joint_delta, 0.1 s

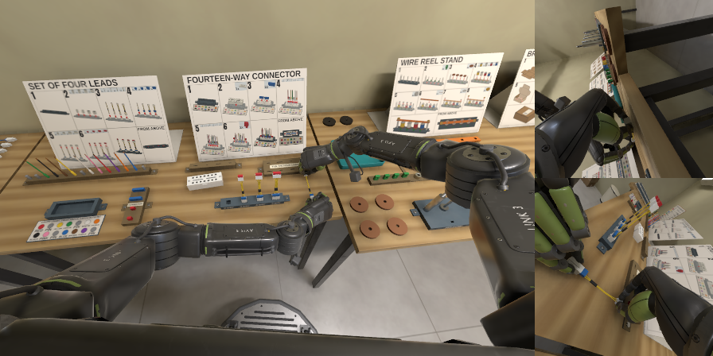R joints 77 25 -113 53 -29 43 72, 586 -113 818, 26 11 -96, -12 99 8, 0, tips 15 37 123, 16 55 125, 7 44 66, -10 42 59, -21 40 54. L joints 40 8 -89 87 -27 -47 11, 470 -130 814, 87 7 -49, -10 99 -4, 0, tips 17 -36 124, 16 -57 126, 7 -45 63, -10 -43 56, -22 -42 51. Torso joints 459. Base. Head 3 53. Camera 95 2 1420, 61 3 -80, 5 -100 0

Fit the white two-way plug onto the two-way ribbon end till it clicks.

R497497501494500502497500t501504499i501495498m500500500r500500500l500500500 L503501503492500504501499t501484495i503517494m500500501r500500500l501501501 B500500500
